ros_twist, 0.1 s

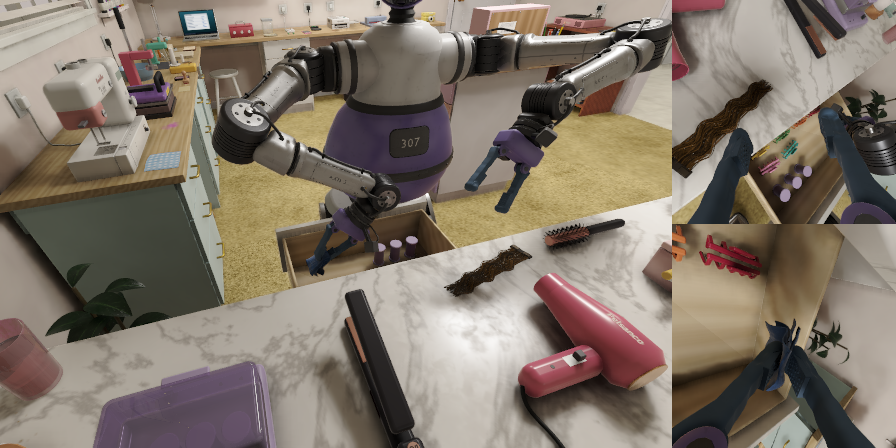R 382 -298 141, 4 -70 -72, 3 -72 70, 4. L 495 23 327, 34 -63 -70, -24 -78 58, 70. Camera 971 -383 694, -78 16 -61, 23 97 -3

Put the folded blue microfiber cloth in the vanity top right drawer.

right_twist: {linear: {x: 0.009, y: -0.009, z: -0.200}, angular: {x: 0.00, y: 0.00, z: 0.00}}
right_gripper: {position: 0.001}
left_twist: {linear: {x: 0.000, y: 0.000, z: 0.000}, angular: {x: 0.00, y: 0.00, z: 0.00}}
left_gripper: {position: 0.070}
